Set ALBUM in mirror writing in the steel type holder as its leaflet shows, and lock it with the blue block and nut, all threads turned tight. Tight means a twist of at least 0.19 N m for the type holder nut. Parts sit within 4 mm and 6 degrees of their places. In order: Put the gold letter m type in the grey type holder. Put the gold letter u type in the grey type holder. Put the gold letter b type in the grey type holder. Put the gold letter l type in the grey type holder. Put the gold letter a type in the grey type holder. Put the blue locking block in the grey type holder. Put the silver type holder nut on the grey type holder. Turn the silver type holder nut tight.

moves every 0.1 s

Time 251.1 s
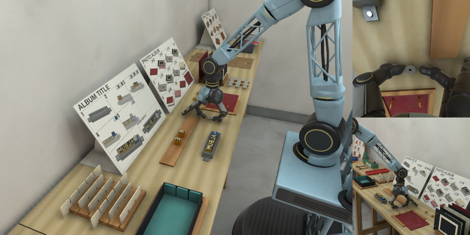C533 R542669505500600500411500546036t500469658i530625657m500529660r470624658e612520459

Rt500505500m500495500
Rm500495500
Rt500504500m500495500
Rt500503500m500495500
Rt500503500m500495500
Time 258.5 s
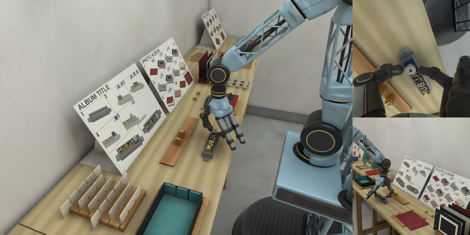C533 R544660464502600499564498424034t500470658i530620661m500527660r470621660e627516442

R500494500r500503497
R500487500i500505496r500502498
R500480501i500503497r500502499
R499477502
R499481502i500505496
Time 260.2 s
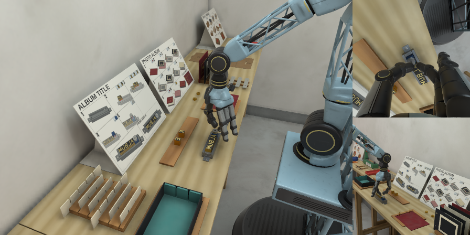C533 R543650465502600499564498424000t500505673i530562689m500523684r470565688e634516438

Ri500460501m500490504
Rt500527485i500480499m500485499
Rt500518486i500494499m500477498r500487497
Rt500506493i500489490m500469488r500479486
Rt500489499i500491468m500469467r500489468
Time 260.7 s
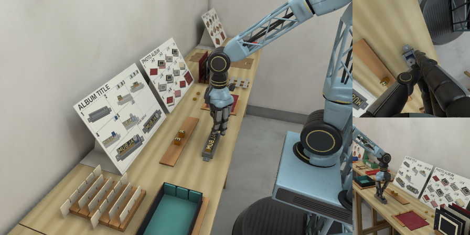C533 R543650465502600499564498424000t500524674i530513690m500538691r470510687e634516438

Rt500477501i500500448m500474448r500498451
Rt500475502i500511455m500482452r500513457
Rt500476506i500512473m500482462
Rt500488503m500490479
Rt500493501i500503496m500500495r500504497
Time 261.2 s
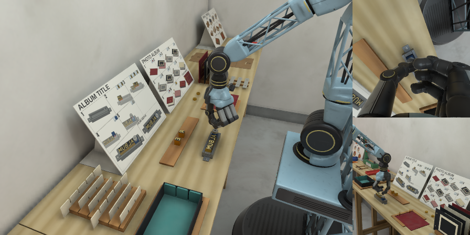C533 R543650465502600499564498424000t500501673i530513634m500518639r470512634e634516438

Rt500497501m500499495
R502503503501500501500t500498502m500498495
R505507507501500502500t500499502m500497495
R506508506501507502500t500500502
R505507502501518501500t500501501
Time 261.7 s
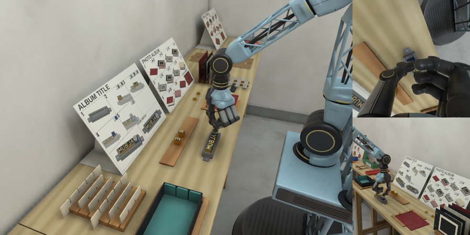C533 R545652467500600500564500423000t500498675i530514633m500517634r470514632e634516438

R503505497501529500500
R502504495500536499500t500501501
R502504494499540499500t500501501m500499500
R500504494500541500500t500501502m500499499
R499504494500542500500
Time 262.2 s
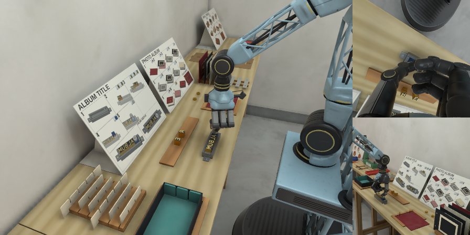C533 R546652465500600500504501400000t500502674i530514633m500515633r470514632e635516437

R498504494500542500500
R497504495500541500500t500497503
R496504496500541500500
R495504497499541499500t500496503
R495505498499542499500t500495503
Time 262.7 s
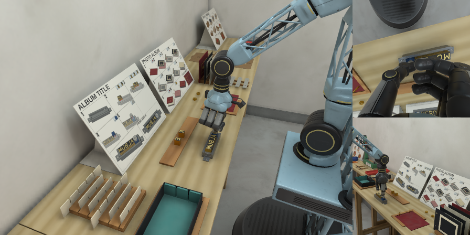C533 R544652464500600500435500424000t500503675i530514633m500515632r470514632e634516437

R495505500500542500500t500495503
R495505501500543500500t500494504
R495505502500543500500
R496505503500543500500t500494504
R498506504500543500500t500494504
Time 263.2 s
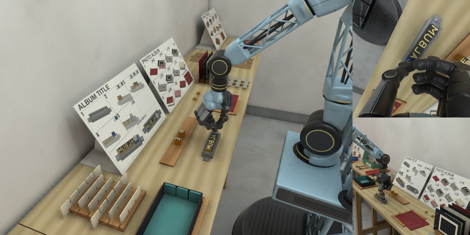C533 R542652464499600500401499489000t500502676i530514633m500515632r470514632e633516438

R499506505500543499500t500494503
R500506505500544499500t500493503
R501506505500544500500
R503506504500544500500t500493504
R504505503500544499500t500493504
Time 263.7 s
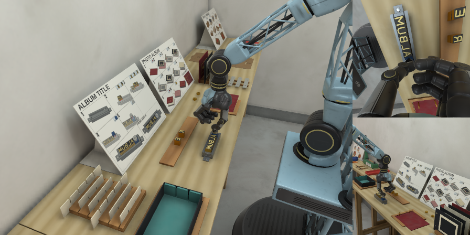C533 R542652466499600500417499556000t500501675i530514633m500515632r470514632e633516439

R504505502500544499500
R505505501500544499500
R506505500500544500500t500492504
R506505498500543499500
R505505497500543499500t500492505
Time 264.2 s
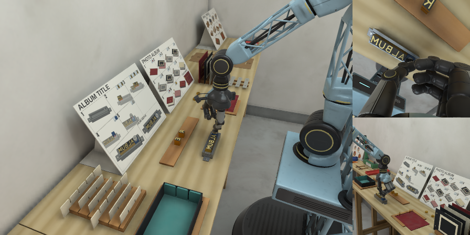C533 R544652466499600501481499598000t500501675i530514633m500515632r470514632e634516438

R503505496500543499500
R503505495500543499500t500491505
R502505494499542499500
R500505494499541500500t500490505
R499505494499541500500t500489505
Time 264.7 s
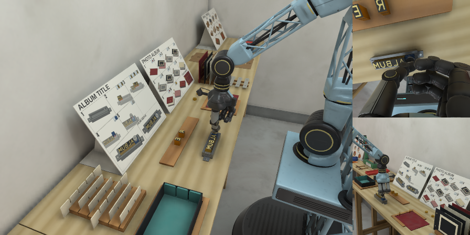C533 R545652464499600501560500580000t500502675i530514633m500515632r470514632e635516437

R497505494499541499500t500488506
R496505495499541499500
R495505496500539500500t500487506
R495505497500535500500
R496505498499526500500t500486506
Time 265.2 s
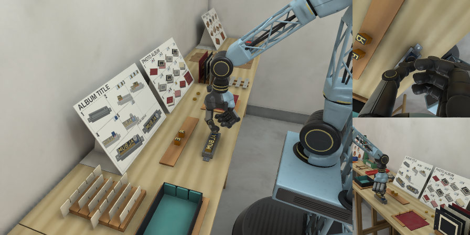C533 R544652462500600501597500523000t500502675i530514633m500515632r470514632e634516437

R497505499499513500500t500486507
Rt500485507
Rt500485507
Rt500484507
R499504500500499501500
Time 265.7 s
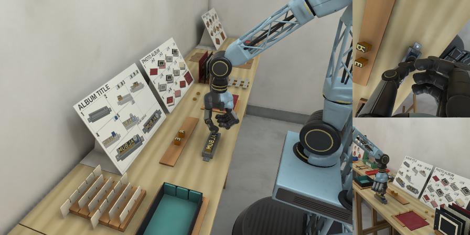C533 R543652462500600501599500511000t500502675i530514633m500515632r470514632e633516438

R500497500500489501500t500484507
R502490500499478500500t500484507
R503490501499468500500
R504494502500462500500t500504498
R504498502500459501500t500511495e504500493
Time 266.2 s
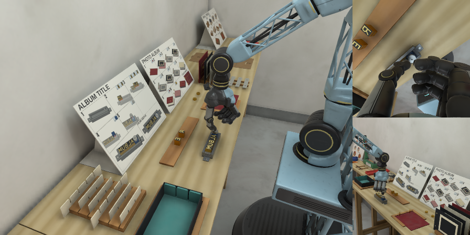C533 R544649463500600500586500550004t500487681i530514633m500515632r470514632e636516436

R503499503500459500500t500512495
R503500505500457500500
R502500505500457500500t500505498
R500500505500458500500
R499500505500458500500
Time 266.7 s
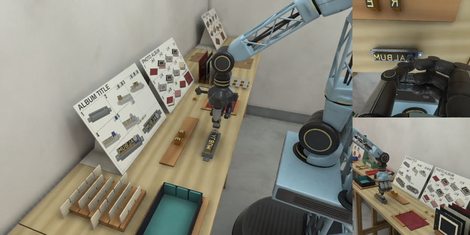C533 R545649465500600501529500596000t500499676i530514633m500515632r470514632e637516435

R498501504500458500500
R497500503500457500500
R496500502500456500500
R496500501500456500500
R496500500500457501500
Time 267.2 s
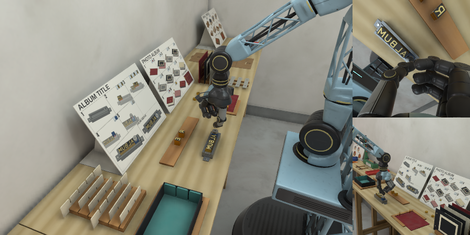C533 R544649466500600501453500588000t500500676i530514633m500515632r470514632e635516437

R496500499500456500500
R497500498500456500500
R498500498500456500500
R499500497499456500500
R499500496500456500500
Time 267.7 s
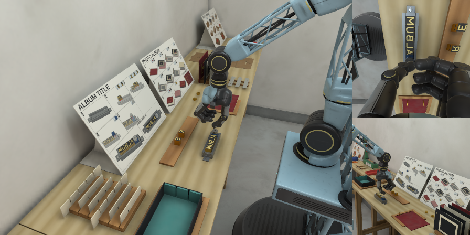C533 R542649465500600500404500529000t500500676i530514633m500515632r470514632e634516438

R500501496500456500500
R502500496500457500500
R503500497500457500500
R503500498500457500500
R504500499500458500500
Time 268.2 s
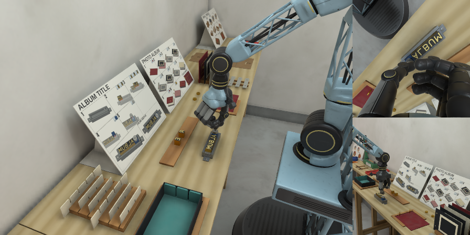C533 R543649463500600501412500453000t500500676i530514633m500515632r470514632e636516437

R504500500499458500500
R505499500500459500500
R504500501500459500500
R504500502500459500500
R503500504500459500500
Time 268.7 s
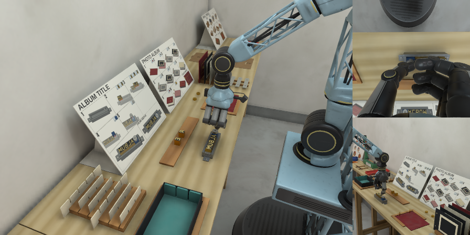C533 R545649464500600500461500408000t500500676i530514633m500515632r470514632e637516436

R502500504500459500500
R501502505500459500500
R500505505500458500500
R500506505500459500500
R499506504500463500500
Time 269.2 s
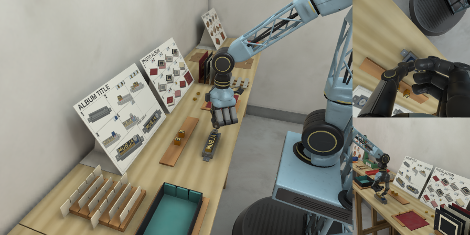C533 R546650466500600500541500409000t500500676i530514633m500515632r470514632e636516438

R498506504500472500500
R499507501501494500500
R501508498501516500500
R502506495500532500500
R502506494500539500500t500498501
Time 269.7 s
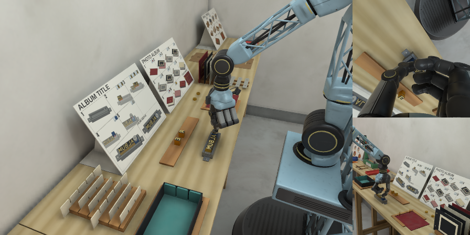C533 R545653466499600500541501409000t500502675i530514633m500515632r470514632e635516438

R502505494500542499500
R501505494500542499500t500496503
R499505495499542500500
R498505494500542500500t500496503
R497505496500542500500
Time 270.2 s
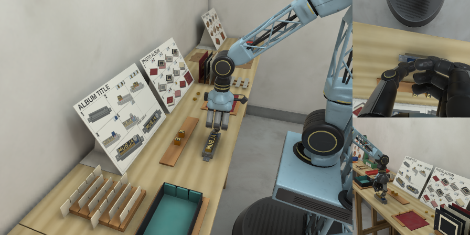C533 R545653464499600500469500405000t500502674i530514633m500515632r470514632e635516438

R496505497500542499500t500495504
R495505498500542499500
R494505499500543500500t500494504
R495505500500543500500t500494504
R496506501500544500500t500494504
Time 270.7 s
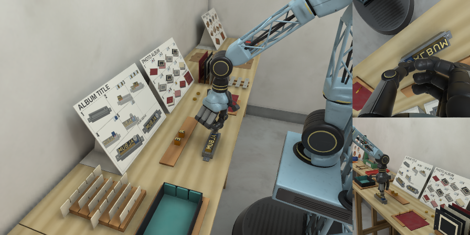C533 R543653463500600501413500451000t500502675i530514633m500515632r470514632e633516439

R496506503500544500500t500493504
R497506504500545500500t500493505
R498506505500545500500
R500506505500545500500t500493505
R501506505500545500500
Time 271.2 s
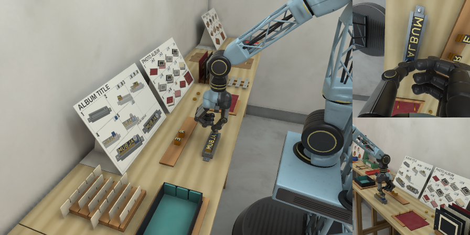C533 R542652465499600501402499519000t500501676i530514633m500515632r470514632e632516439

R502507504500545499500t500492504
R503507503500545499500
R504507503500545499500
R505506502500545500500
R506506500500544500500t500491505
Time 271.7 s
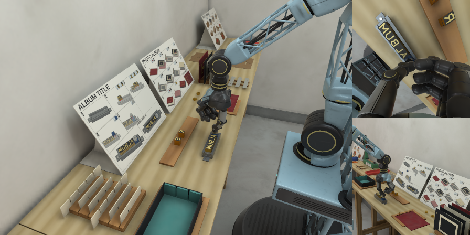C533 R543652466499600501452499588000t500501676i530514633m500515632r470514632e633516439

R506506499500544499500
R505506498499544499500
R504506496499543499500
R504506495500543499500t500490505
R503506495500543499500t500489505
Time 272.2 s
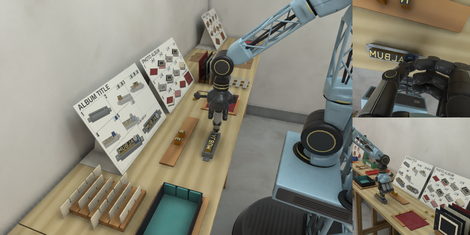C533 R545653465499600501526499597000t500503675i530514633m500515632r470514632e635516438

R501505494499543499500t500488506
R500505494499542500500
R498505494499542500500t500487506
R497505495499542500500t500486506
R496505496499542499500
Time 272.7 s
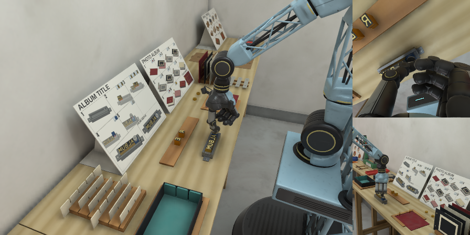C533 R545653463499600501584500553000t500503675i530514633m500515632r470514632e635516438

R495505497499538499500t500485507
R495505497500532500500
R496505498500520500500t500485507
R498505499
Rt500485507
